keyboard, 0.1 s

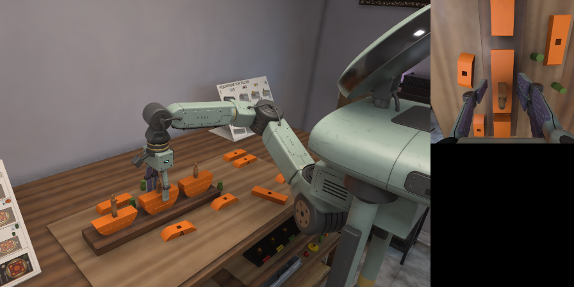R -145 551 841, 0 100 0, -68 0 73, 58. Base. Camera 654, 2 41 91, 100 -6 0

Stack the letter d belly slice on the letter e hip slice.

> d11 r16 w5 e2
